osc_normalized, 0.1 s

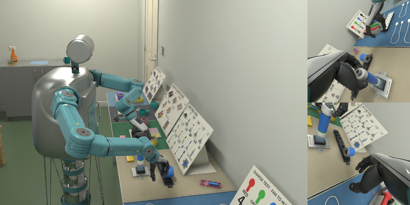R 481 -300 133, 0 0 -100, 71 70 0, 44, tips 15 17 124, 23 76 125, 6 76 125. L 387 -68 185, -1 -1 -100, -94 34 0, 40, tips 15 -19 124, 24 -75 125, 7 -74 125. Base. Camera 440 -1494 920, 1 94 -34, 100 0 2

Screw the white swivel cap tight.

[0.000, 0.000, 0.000, 0.000, 0.000, 0.000, 0.07, 0.000, 0.000, 0.000, 0.000, 0.000, 0.000, 0.000, 0.000, 0.000, 0.003, -0.002, -0.001, 0.006, 0.000, 0.033, 0.16, 0.000, 0.000, 0.000, 0.000, 0.000, 0.000, 0.000, 0.000, 0.000, 0.000, 0.000, 0.000]
